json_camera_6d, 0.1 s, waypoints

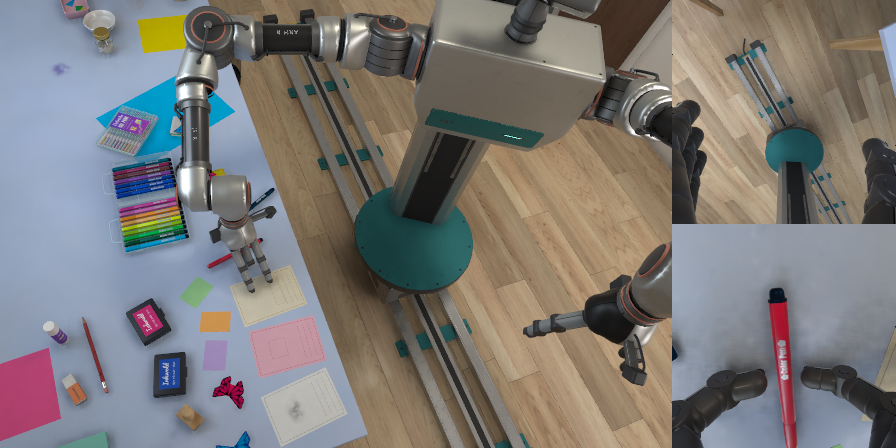R -229 67 1235, -9 53 84, 56 73 -40, 24, tips 0 -21 127, 23 102 129, 0 20 130, -23 102 129. L 380 182 816, -11 51 85, -97 -22 0, 126, tips 0 76 145, 23 -74 147, 0 -74 147, -23 -74 147. Base. Camera 1115, 11 -51 -86
{"right": {"position": [-0.229, 0.067, 1.235], "rotation": [0.825, -0.432, 0.363, 0.557, 0.726, -0.403], "gripper": 0.024, "thumb": [0.000, -0.021, 0.127], "index": [0.023, 0.102, 0.129], "middle": [0.000, 0.020, 0.130], "ring": [-0.023, 0.102, 0.129]}, "left": {"position": [0.380, 0.182, 0.816], "rotation": [-0.191, 0.833, -0.519, -0.975, -0.222, 0.003], "gripper": 0.126, "thumb": [0.000, 0.076, 0.145], "index": [0.023, -0.074, 0.147], "middle": [0.000, -0.074, 0.147], "ring": [-0.023, -0.074, 0.147]}, "base": [0.000, 0.000, 0.000]}

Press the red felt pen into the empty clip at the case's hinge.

{"right": {"position": [-0.228, 0.065, 1.233], "rotation": [0.816, -0.446, 0.367, 0.571, 0.718, -0.398], "gripper": 0.019, "thumb": [0.000, -0.018, 0.129], "index": [0.023, 0.102, 0.129], "middle": [0.000, 0.017, 0.131], "ring": [-0.023, 0.102, 0.129]}, "left": {"position": [0.379, 0.183, 0.816], "rotation": [-0.192, 0.834, -0.518, -0.975, -0.222, 0.004], "gripper": 0.126, "thumb": [0.000, 0.076, 0.145], "index": [0.023, -0.074, 0.147], "middle": [0.000, -0.074, 0.147], "ring": [-0.023, -0.074, 0.147]}, "base": [0.000, 0.000, 0.000]}
